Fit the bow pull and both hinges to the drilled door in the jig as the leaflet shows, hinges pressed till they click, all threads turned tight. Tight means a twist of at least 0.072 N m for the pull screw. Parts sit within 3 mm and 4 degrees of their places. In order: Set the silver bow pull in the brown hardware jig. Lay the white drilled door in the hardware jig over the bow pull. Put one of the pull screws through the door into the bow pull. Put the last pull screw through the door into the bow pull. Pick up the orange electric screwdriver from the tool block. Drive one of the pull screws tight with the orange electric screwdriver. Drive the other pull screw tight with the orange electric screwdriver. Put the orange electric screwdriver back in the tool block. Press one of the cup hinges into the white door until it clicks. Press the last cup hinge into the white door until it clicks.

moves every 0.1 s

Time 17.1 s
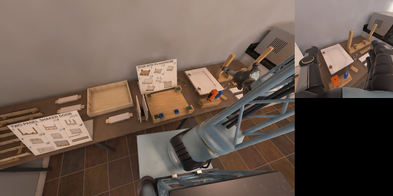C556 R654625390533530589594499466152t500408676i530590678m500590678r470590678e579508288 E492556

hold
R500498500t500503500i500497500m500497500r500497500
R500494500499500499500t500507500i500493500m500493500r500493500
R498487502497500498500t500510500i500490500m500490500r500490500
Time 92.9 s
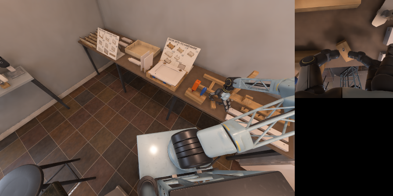C556 R664721388500600500570500428022t500476658i530625656m500522660r470624657e655577301 E492556

hold
hold
R500501500
R500503500500499500500
R500507501
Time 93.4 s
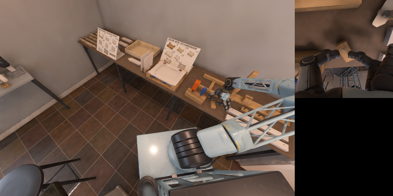C556 R664722388500600500570500429022t500476658i530625656m500522660r470624657e655577301 E492556

R500509501t500502500m500498500
R500510500499500500500t500501500i500498501m500498499r500499501
R500510499t500503499i500493506m500495498r500495505
R500508500t500499500i500501500m500499500r500501500
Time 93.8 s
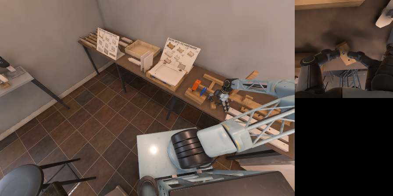C556 R664726388500600499570500429017t500478657i530621659m500519659r470623659e656580303 E492556

R500504501t500502499i500499501m500497499r500498502
R500501500t500500501i500503497m500501501r500502498
Rm500499501
Rt500504501m500496501
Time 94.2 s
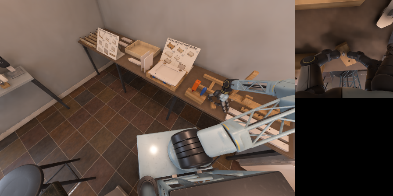C556 R664727389500600500570500429016t500478657i530624657m500518660r470622660e657580303 E492556

hold
Rt500505500m500495500
Rt500504500m500495500
Rt500504500m500495500
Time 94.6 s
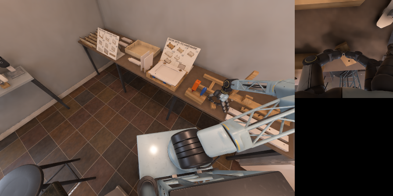C556 R664726389500600500570500429006t500483658i530624657m500513660r470622660e656580303 E492556

Rt500499500m500499500
Rt500500499i500498502m500497498r500501499
Rt500501498i500495504m500496497r500497503
R499500501t500503499i500493506m500495498r500494505
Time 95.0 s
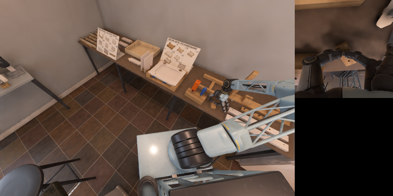C556 R664727388500600500570500429005t500483657i530621659m500512659r470620661e656580303 E492556

R499498501i500492506r500493505
R500495500i500492506m500496499r500494505
R500492499i500492506r500494504
R500489500i500493505m500496498r500493504
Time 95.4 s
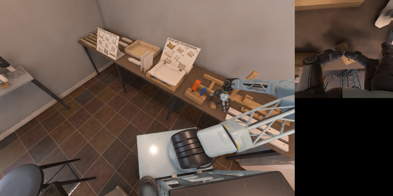C556 R664725389500600500570500429005t500483657i530613666m500511660r470613667e656579303 E492556

R499488500t500503499i500492505m500495498r500495503
R500487500i500492505r500494503
R500488500i500493504r500494504
R500490500i500494504r500494503
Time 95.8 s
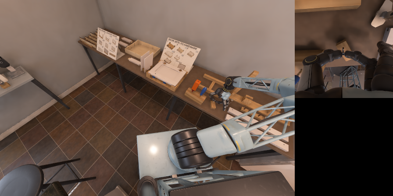C556 R664719389500600500570500429004t500484657i530603672m500511660r470604672e655576301 E492556

R499493500r500495503
hold
R500499500
hold
hold
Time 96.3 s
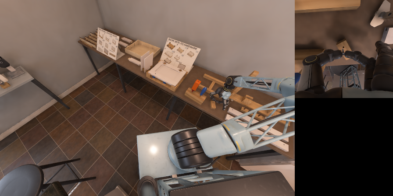C556 R664718389500600500570500429004t500484658i530600674m500511660r470600674e655575301 E492556

R499494500
R499487500
R497475501500501500500
R495465503500502500500
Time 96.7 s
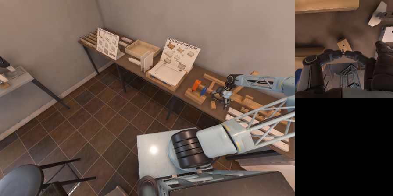C556 R664713389500600499570500428004t500484658i530600674m500511660r470600674e653572299 E492556

R491455506500503500500
R488451508500504500500
R482450511499505500500
R478452513499505500500
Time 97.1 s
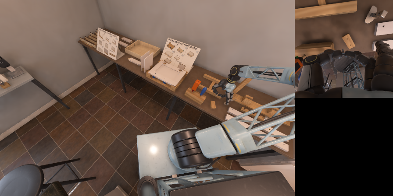C556 R659693392501600500566499425004t500484657i530600674m500511660r470600674e647559297 E492556

R474455517499505500500
R471458518499505500500
R467462520499505501500
R464465522500505501500
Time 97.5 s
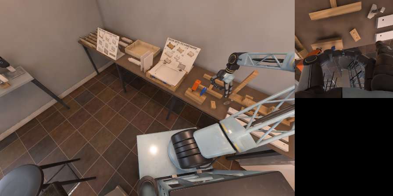C556 R647676399501600499560498420004t500484657i530600674m500511660r470600674e638549300 E492556

R462469523499506500500
R460472525499506500500
R458476527499506500500
R458480526500506500500
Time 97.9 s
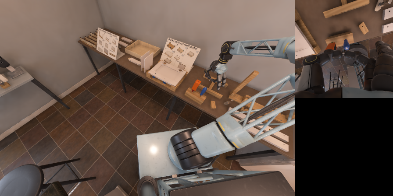C556 R631664410501600498553497415004t500484657i530600674m500511660r470600674e630543308 E492556

R457483527500507500500
R455486528500507500500
R454489528499506500500
R454492528499506500500
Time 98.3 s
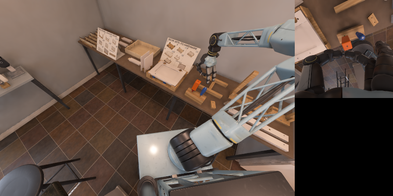C556 R615658420501600497545497411004t500484657i530600674m500511660r470600674e621540319 E492556

R454496528500506500500
R453499528500506500500
R453503528500507499500
R454506529500507499500
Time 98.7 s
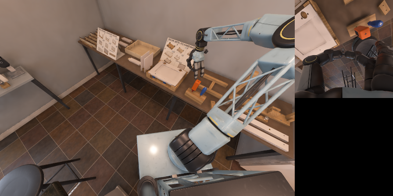C556 R594657433502600496535495407004t500484657i530600674m500511660r470600674e613542332 E492556

R455511528500507500500
R455514527500506500500
R457518526500506499500
R457522526500506499500
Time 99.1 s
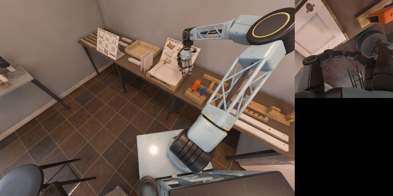C556 R575663445502600494526494404004t500484657i530600674m500511660r470600674e605548347 E492556

R460527524500506500500
R463532523501506500500
R468536520501506499500
R470540518501506499500
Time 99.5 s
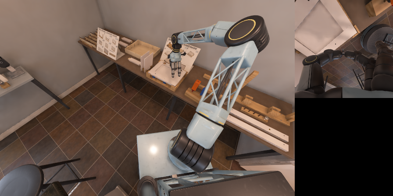C556 R560676455502600493517493402004t500484657i530600674m500511660r470600674e597558362 E492556

R475542515501505499500
R481543512500504500500
R486542508500503500500
R491541506501503500500
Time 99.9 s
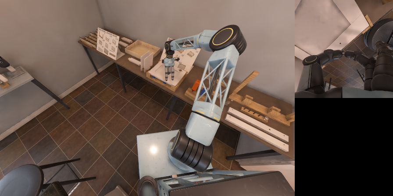C556 R552693460503600492511492401004t500484657i530600674m500511660r470600674e591569372 E492556

R493536504501502499500
R496529502501502500500
R498521501
R500513500501501500500m500494496
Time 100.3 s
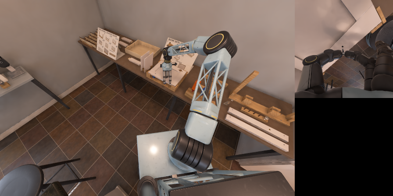C556 R550706461503600493508493401004t500484657i530600674m500511660r470600674e590577377 E492556

hold
R500501500
hold
hold
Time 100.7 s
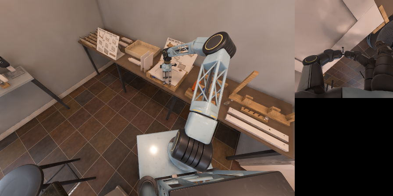C556 R549708461503600493507493401004t500484658i530600674m500511659r470600674e589577377 E492556

hold
R500500500
R500501500501500500500
R500503499502500500500
R500504499502500500500
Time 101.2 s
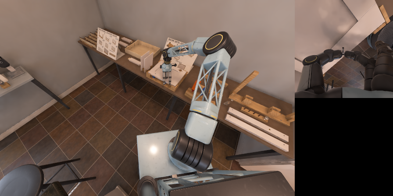C556 R550708461503600494507494400004t500484658i530600674m500511659r470600674e589577377 E492556

R501503499
R501502500501500500500
hold
R500500500m500495498
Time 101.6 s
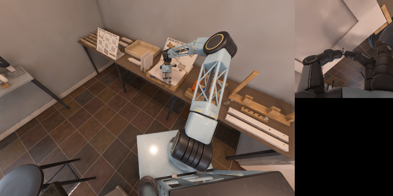C556 R550709461503600496507496400004t500484658i530600674m500511659r470600674e590577377 E492556

hold
hold
hold
R500501500
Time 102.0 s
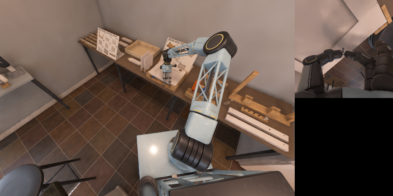C556 R550709461503600496507496400004t500484658i530600674m500511660r470600674e590577377 E492556

R500502500
R500504499501500500500
R500506499
R500507499
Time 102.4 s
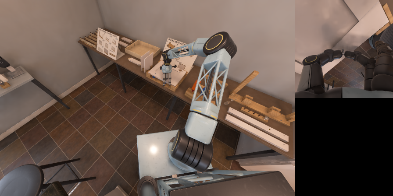C556 R550711461503600497507497400004t500484658i530600674m500511660r470600674e590577377 E492556

R499509500
R499508500
R500507500
R500505500
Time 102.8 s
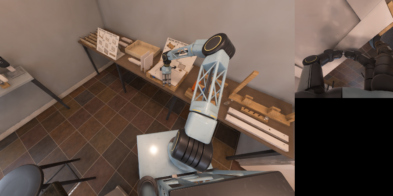C556 R550715461503600497507497400004t500484658i530600674m500511660r470600674e590579378 E492556

Rt500502499m500496498
Rt500501500m500499499
Rt500499500m500501500
hold
Rt500498500
R500501500t500498500m500501500
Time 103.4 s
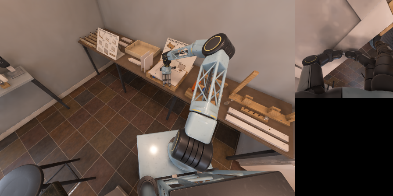C556 R550715461503600497507497400007t500483657i530600674m500513660r470600674e590579378 E492556

Rt500496501m500503500
Rt500493501i500508495m500508500r500508495
Rt500492501i500516490m500509500r500516490
Rt500493501i500516489m500506500r500516490
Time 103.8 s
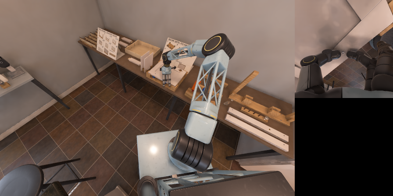C556 R550715461503600497507497400014t500479657i530604672m500517660r470604672e590579378 E492556

Rt500494501i500515489m500501500r500515489
Ri500510492r500510492
Ri500507494r500507494
Rt500501501i500504497
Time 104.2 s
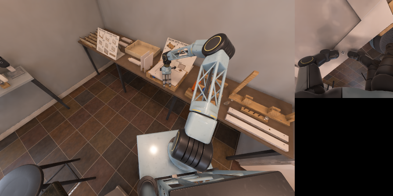C556 R550715461503600497507497400022t500475657i530622659m500520660r470622660e590579378 E492556

Rt500504500i500499501m500497499r500499501
Rt500505500i500494505m500496498r500496504
R500499499t500503500i500495504m500498499r500497503
R500495499t500500501i500501499m500502501r500500499
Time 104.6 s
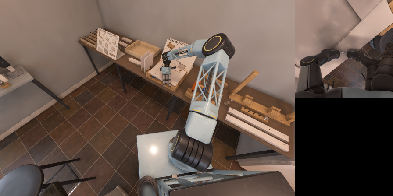C556 R550715461503600497507497400016t500478657i530619661m500517658r470620661e590579378 E492556

R500488500t500498501i500505496m500504502r500504496e499491496
R500481501i500505496e499488495
R500477501e500487494
R500477500e501488493
